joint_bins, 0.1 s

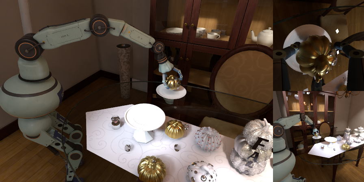R joints 5 62 50 -13 36 87, 757 -102 88, 41 -17 -90, 8 -97 22, 102, tips 0 -61 147, 51 27 147, -51 29 147. Torso joints 273. Camera 265 -1054 679, 22 82 -54, 97 -26 0

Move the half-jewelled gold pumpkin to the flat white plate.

128 130 128 128 126 128 156 128 128 128 128 128 128 128 128 128 128
